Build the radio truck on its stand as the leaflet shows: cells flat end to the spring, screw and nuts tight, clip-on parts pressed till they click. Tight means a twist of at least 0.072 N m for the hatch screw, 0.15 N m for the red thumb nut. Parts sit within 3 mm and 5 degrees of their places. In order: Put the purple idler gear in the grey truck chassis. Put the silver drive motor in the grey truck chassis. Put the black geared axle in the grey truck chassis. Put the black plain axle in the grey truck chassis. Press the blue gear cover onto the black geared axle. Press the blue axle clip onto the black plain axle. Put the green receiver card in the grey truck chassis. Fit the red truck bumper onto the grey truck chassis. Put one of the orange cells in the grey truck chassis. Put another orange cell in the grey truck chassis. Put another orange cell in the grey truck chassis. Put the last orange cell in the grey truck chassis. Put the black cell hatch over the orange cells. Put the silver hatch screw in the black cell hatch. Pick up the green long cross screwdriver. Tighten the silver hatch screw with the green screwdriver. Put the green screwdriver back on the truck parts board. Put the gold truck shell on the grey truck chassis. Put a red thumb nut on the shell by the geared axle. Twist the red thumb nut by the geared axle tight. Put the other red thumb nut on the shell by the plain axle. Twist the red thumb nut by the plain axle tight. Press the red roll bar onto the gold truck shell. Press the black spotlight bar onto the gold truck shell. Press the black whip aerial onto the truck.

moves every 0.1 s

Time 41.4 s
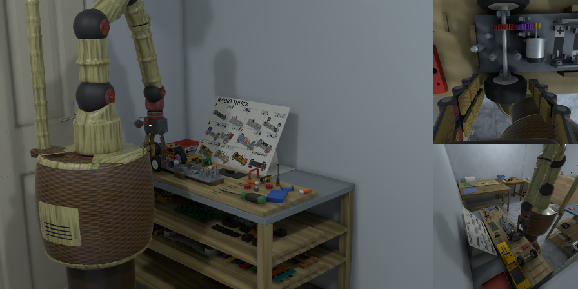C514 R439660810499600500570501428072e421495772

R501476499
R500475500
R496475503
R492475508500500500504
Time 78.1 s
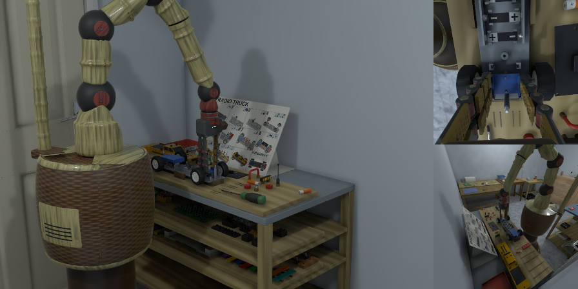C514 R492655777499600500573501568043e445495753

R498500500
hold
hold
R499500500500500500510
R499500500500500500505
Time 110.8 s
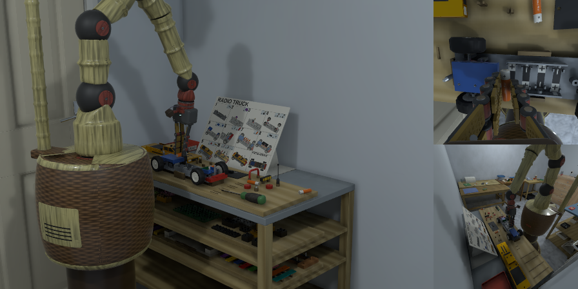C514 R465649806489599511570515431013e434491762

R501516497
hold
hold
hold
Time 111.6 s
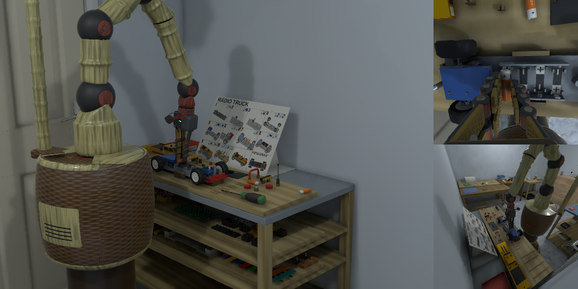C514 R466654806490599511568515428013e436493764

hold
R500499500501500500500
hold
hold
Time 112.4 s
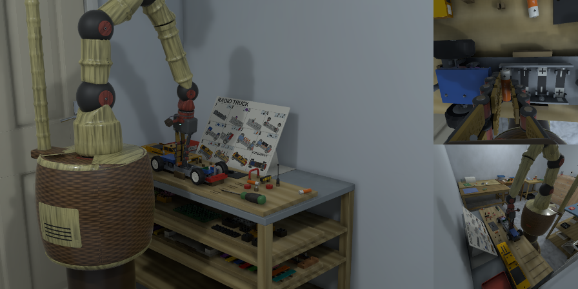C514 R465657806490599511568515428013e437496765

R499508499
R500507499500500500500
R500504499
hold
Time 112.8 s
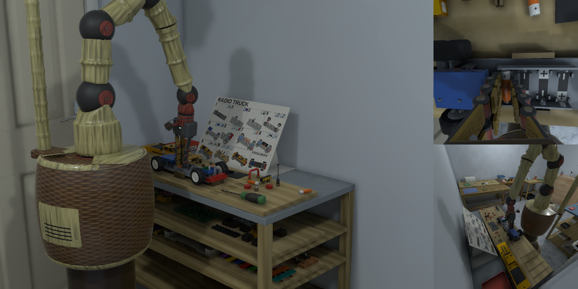C514 R465660806490599511568515428013e439497767

hold
R499500499500500500510
R499500499500500500504
hold
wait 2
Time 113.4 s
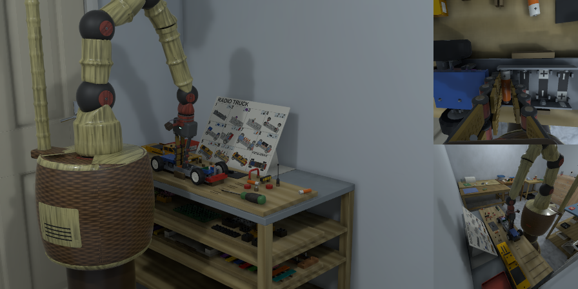C514 R465660806490599511568515428015e439498767

hold
hold
hold
R500492498
R502484499
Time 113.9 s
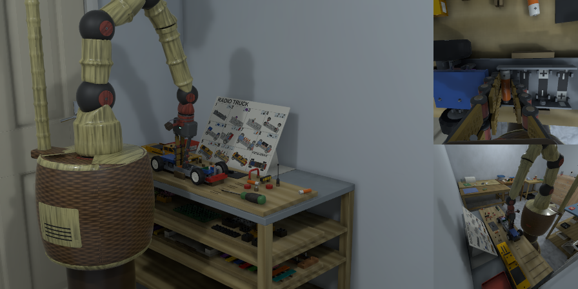C514 R465660806490599511568515428017e438497766

R511478504499498499500
R521480509497496498505
R534489517496494496500
R543499522495492495500
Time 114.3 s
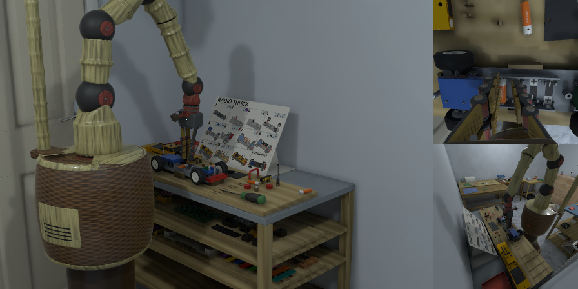C514 R473652809492599508572511431018e439495767

R546504524495492495500
R544505523496492495500
R534506517497493495500
R524506511498495496500
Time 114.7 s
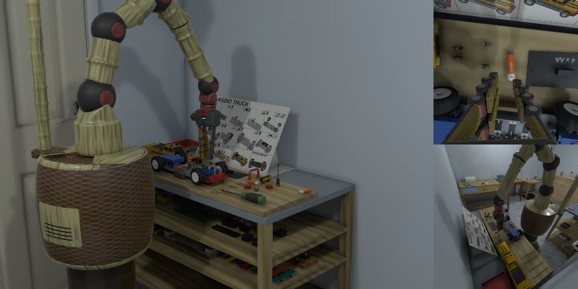C514 R490655818497600501579503439022e447501775

R511503506
R504500502
hold
R499498499
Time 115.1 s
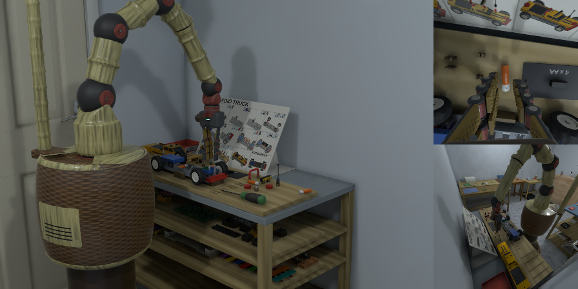C514 R494657820499600500581500441022e449503777

hold
hold
hold
R498498499
hold
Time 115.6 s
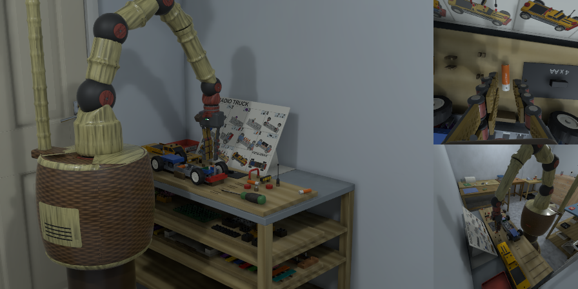C514 R494657820500600500581500441022e448503777

hold
hold
R500504499
R500510500
R499515500
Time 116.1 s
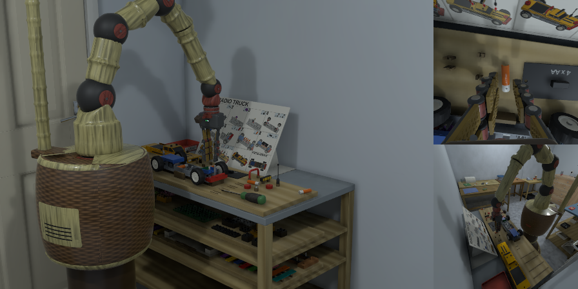C514 R494659820500600500581500441022e449504777

R499515500
R499513499
R499510499
R499505498
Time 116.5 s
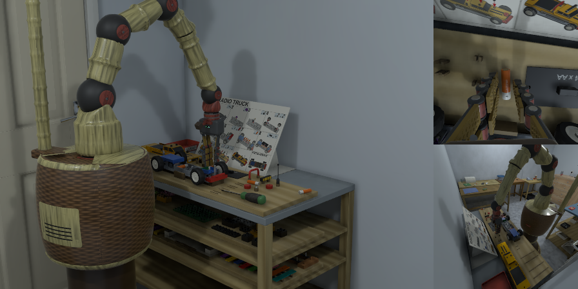C514 R494665821500600500581500441022e452508780

hold
hold
R499498500500500499478
hold
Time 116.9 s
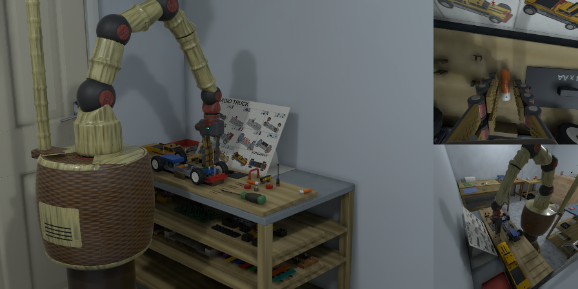C514 R494665820500600500581500441022e452509780

hold
hold
hold
hold
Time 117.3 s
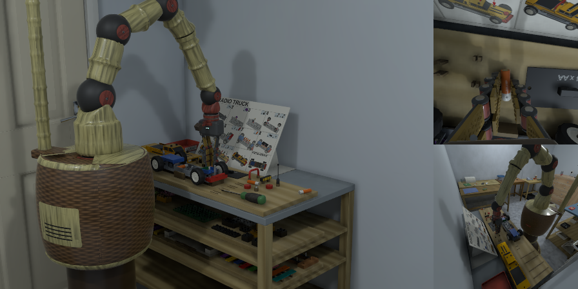C514 R494665821500600500581499441014e452508780

hold
hold
hold
hold
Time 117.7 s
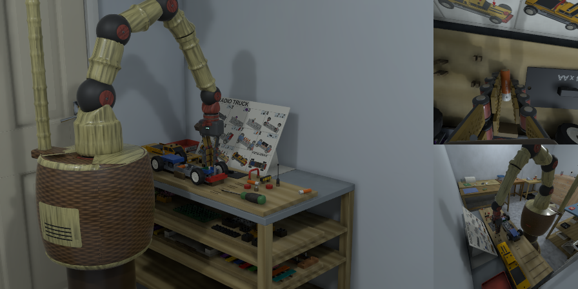C514 R494665821500600500581500441013e452508780

R499490499
R497480497501501501500
R488473490502503502500
R476473480502505503500
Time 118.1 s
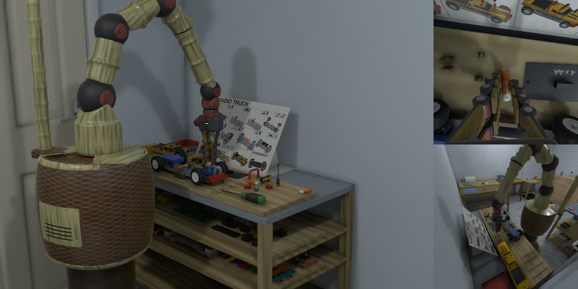C514 R494661820500600501580501440013e449504776

R466477472503506504500
R462483469504507505500
R461490468504508506500
R463495469504508506500
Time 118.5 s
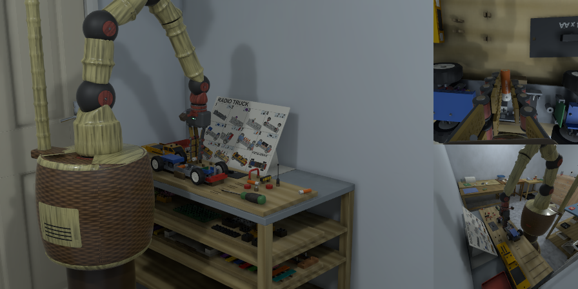C514 R480652809495600506574508433013e440494765

R471501476503506505500
R481506484502504503500
R491506493
hold
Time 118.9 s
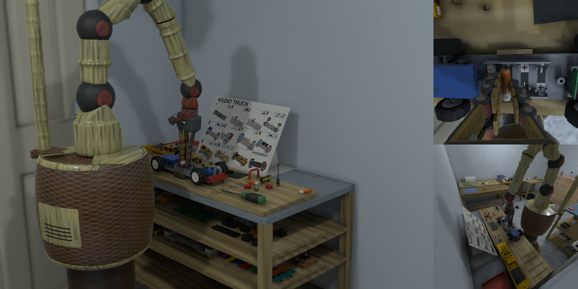C514 R469654800491599511568515428013e438493761

hold
hold
hold
hold
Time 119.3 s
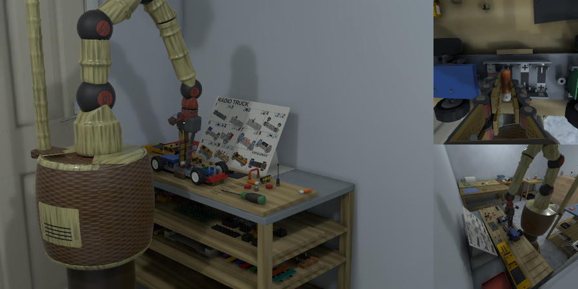C514 R469654800490599511568515428013e438493761

R500504499
R501509499
R500511499
R500508500
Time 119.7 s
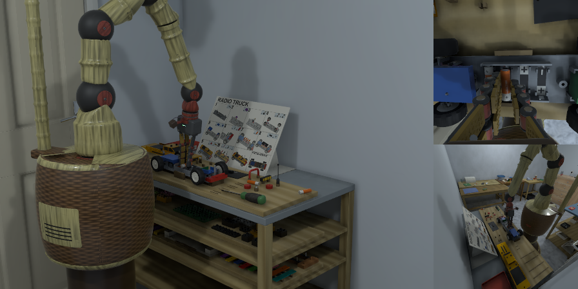C514 R470657800490599511568515428013e440495762

R499507499
R499506499
R499503499
R499500499
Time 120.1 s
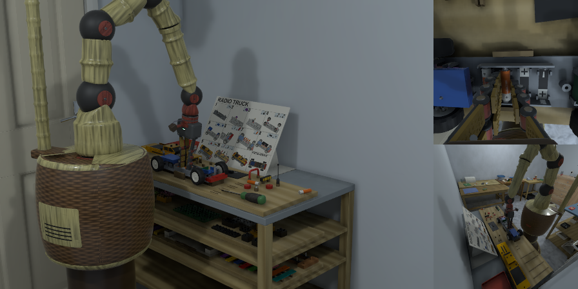C514 R470660800490599511568514428013e441497764

hold
hold
R499499499500500500510
R499499499500500500504
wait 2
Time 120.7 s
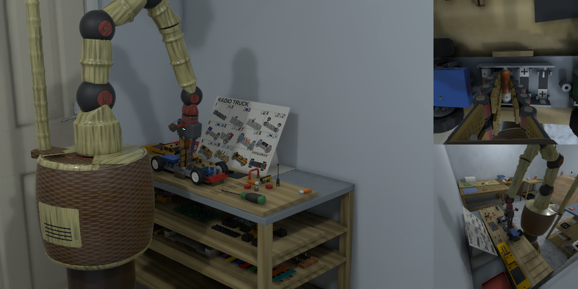C514 R470660800490599511568514428015e441497764

hold
hold
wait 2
R500491499
R501482498
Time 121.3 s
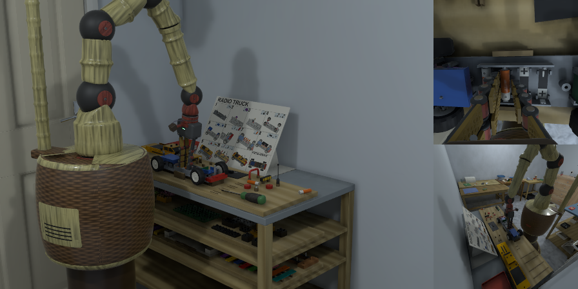C514 R470659800490599511568515428017e441497763

R505471496500503500500
R510467493500507501503
R522470486501517501500
R535479479502526501500
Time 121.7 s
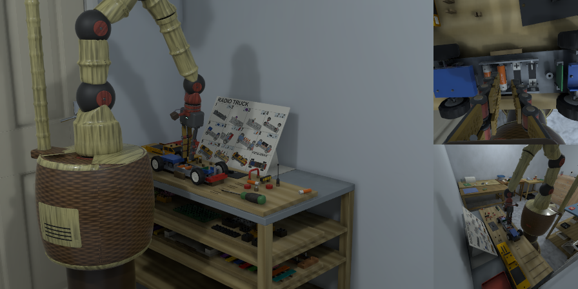C514 R474648797491599513559516421017e436490756

R543490474502531501500
R545498473502533502500
R546503474502533501500
R546503474502533500500
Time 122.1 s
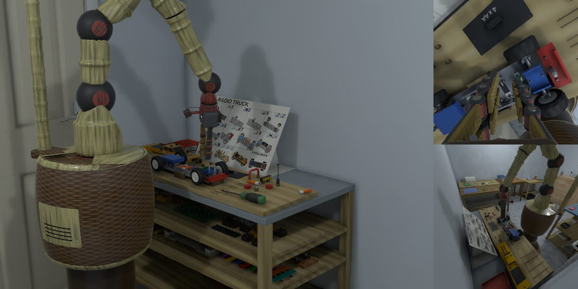C514 R493646786496598520518520404020e443490749

R545503473502533499500
R544502473502534499500
R544503473502534498500
R544505473502533498500
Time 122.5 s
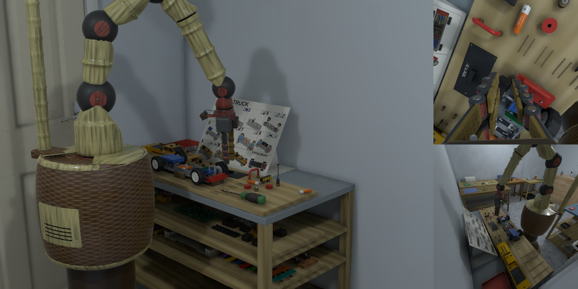C514 R511647775506597523472524407020e451493744

R544509474501532498500
R540514476501530498500
R528519483501521498500
R514520490500512498500
